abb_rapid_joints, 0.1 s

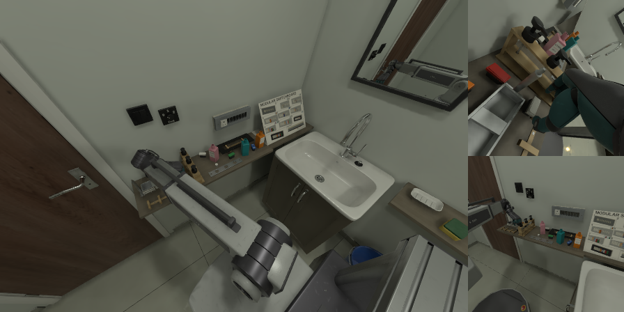R joints -15 88 119 -34 -104 102, 615 43 68, -11 0 -99, -5 -100 0, 34, tips 15 11 122, 15 84 123, 6 36 87, -9 31 78, -18 32 70. Torso joints 649. Base. Camera 17 122 770, 55 -43 -72, -62 -79 0
MoveAbsJ [-14.7,88.1,119.1,-34.3,-103.8,101.5], vmax, fine, tool0;
g_MoveTo 34.3;
Set_thumb [15.1,10.9,121.9];
Set_index [15.0,84.1,122.9];
Set_middle [6.2,36.3,86.6];
Set_ring [-8.6,31.3,78.3];
Set_little [-18.2,32.4,70.2];
Set_torso [648.8];
Set_base [0.0,0.0,0.0];

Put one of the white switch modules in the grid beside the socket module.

MoveAbsJ [-14.6,86.4,120.0,-34.1,-102.4,102.4], vmax, fine, tool0;
g_MoveTo 34.2;
Set_thumb [15.1,11.2,121.9];
Set_index [14.7,83.0,123.1];
Set_middle [6.0,36.8,86.8];
Set_ring [-8.4,31.6,78.2];
Set_little [-17.7,32.0,70.1];
